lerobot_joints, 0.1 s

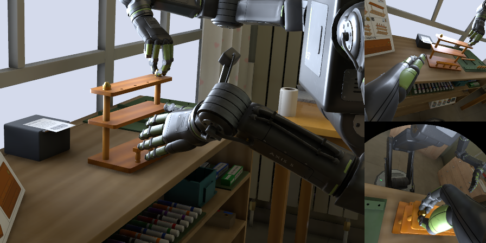R joints 82 51 -73 79 120 -107 -96, 439 -275 199, -1 -1 -100, -67 74 0, 10, tips 16 34 123, 24 58 125, 6 59 125, -9 40 58, -21 41 53. L joints -6 49 11 121 102 -72 19, 336 202 158, -34 -75 -57, -93 37 7, 29, tips 56 -104 74, 27 -143 96, 4 -153 102, -18 -147 95, -40 -123 85. Torso joints 393. Base. Camera 372 1247 469, 0 -97 -26, -100 -1 6
{"right_j1.pos": 82.2, "right_j2.pos": 51.0, "right_j3.pos": -73.2, "right_j4.pos": 79.2, "right_j5.pos": 120.3, "right_j6.pos": -107.4, "right_j7.pos": -96.3, "right_grip.pos": 10, "right_thumb_x.pos": 15.5, "right_thumb_y.pos": 34.0, "right_thumb_z.pos": 123.4, "right_index_x.pos": 23.8, "right_index_y.pos": 58.3, "right_index_z.pos": 125.0, "right_middle_x.pos": 6.2, "right_middle_y.pos": 59.3, "right_middle_z.pos": 125.4, "right_ring_x.pos": -9.5, "right_ring_y.pos": 40.0, "right_ring_z.pos": 58.4, "right_little_x.pos": -21.4, "right_little_y.pos": 40.5, "right_little_z.pos": 53.1, "left_j1.pos": -5.9, "left_j2.pos": 49.4, "left_j3.pos": 11.1, "left_j4.pos": 121.0, "left_j5.pos": 101.7, "left_j6.pos": -72.4, "left_j7.pos": 19.4, "left_grip.pos": 30, "left_thumb_x.pos": 55.5, "left_thumb_y.pos": -103.9, "left_thumb_z.pos": 74.4, "left_index_x.pos": 26.5, "left_index_y.pos": -143.1, "left_index_z.pos": 96.4, "left_middle_x.pos": 4.5, "left_middle_y.pos": -153.0, "left_middle_z.pos": 102.1, "left_ring_x.pos": -17.7, "left_ring_y.pos": -146.9, "left_ring_z.pos": 95.5, "left_little_x.pos": -40.0, "left_little_y.pos": -123.2, "left_little_z.pos": 84.8, "t1.pos": 393.3, "forward.pos": 0.0, "left.pos": 0.0, "turn_left.pos": 0.0}

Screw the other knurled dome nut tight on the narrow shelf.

{"right_j1.pos": 82.8, "right_j2.pos": 54.1, "right_j3.pos": -74.4, "right_j4.pos": 81.8, "right_j5.pos": 121.9, "right_j6.pos": -102.0, "right_j7.pos": -89.9, "right_grip.pos": 0, "right_thumb_x.pos": 16.4, "right_thumb_y.pos": 40.8, "right_thumb_z.pos": 121.6, "right_index_x.pos": 23.0, "right_index_y.pos": 54.7, "right_index_z.pos": 123.9, "right_middle_x.pos": 6.0, "right_middle_y.pos": 53.1, "right_middle_z.pos": 123.0, "right_ring_x.pos": -10.5, "right_ring_y.pos": 41.0, "right_ring_z.pos": 56.4, "right_little_x.pos": -21.4, "right_little_y.pos": 41.5, "right_little_z.pos": 51.1, "left_j1.pos": -5.9, "left_j2.pos": 49.5, "left_j3.pos": 11.2, "left_j4.pos": 121.1, "left_j5.pos": 101.7, "left_j6.pos": -72.4, "left_j7.pos": 19.7, "left_grip.pos": 30, "left_thumb_x.pos": 55.7, "left_thumb_y.pos": -103.8, "left_thumb_z.pos": 75.0, "left_index_x.pos": 26.6, "left_index_y.pos": -143.2, "left_index_z.pos": 97.1, "left_middle_x.pos": 4.4, "left_middle_y.pos": -153.1, "left_middle_z.pos": 101.9, "left_ring_x.pos": -17.6, "left_ring_y.pos": -146.4, "left_ring_z.pos": 96.3, "left_little_x.pos": -40.0, "left_little_y.pos": -123.6, "left_little_z.pos": 84.0, "t1.pos": 392.3, "forward.pos": -0.1, "left.pos": 0.0, "turn_left.pos": 0.0}
